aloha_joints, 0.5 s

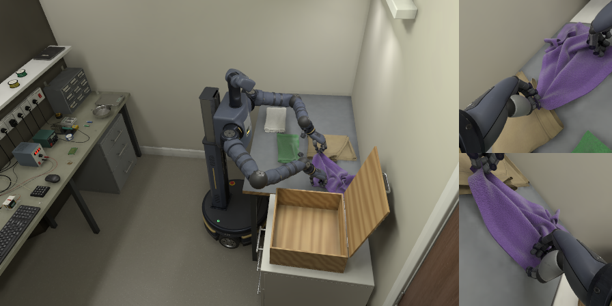R joints 86 52 -99 103 62 -47 38, 579 -184 17, 1 0 -100, 91 42 1, 27, tips 14 21 124, 21 62 125, 4 64 125, -12 60 121, -28 62 109. L joints 74 26 -75 106 43 -88 69, 555 37 71, 0 0 -100, -100 9 0, 0, tips 16 -51 123, 22 -65 125, 3 -65 124, -13 -61 122, -27 -63 109. Torso joints 592. Base. Camera 546 -1622 1517, -24 70 -67, 96 27 -7
[1.284, 0.460, -1.311, 1.853, 0.750, -1.534, 1.203, 0.00, 0.016, -0.051, 0.123, 0.022, -0.065, 0.125, 0.003, -0.065, 0.124, -0.013, -0.061, 0.122, -0.027, -0.063, 0.109, 1.498, 0.903, -1.728, 1.806, 1.083, -0.816, 0.668, 0.28, 0.014, 0.021, 0.124, 0.021, 0.062, 0.125, 0.004, 0.064, 0.125, -0.012, 0.060, 0.121, -0.028, 0.062, 0.109, 0.592, 0.000, 0.000, 0.000]

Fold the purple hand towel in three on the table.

[1.284, 0.459, -1.311, 1.851, 0.751, -1.535, 1.202, 0.00, 0.020, -0.083, 0.103, 0.020, -0.044, 0.117, 0.005, -0.059, 0.121, -0.013, -0.061, 0.122, -0.028, -0.063, 0.109, 1.495, 0.903, -1.731, 1.805, 1.083, -0.815, 0.667, 0.08, 0.015, 0.023, 0.124, 0.021, 0.050, 0.125, 0.004, 0.061, 0.125, -0.012, 0.050, 0.122, -0.028, 0.052, 0.109, 0.592, 0.000, 0.000, 0.000]
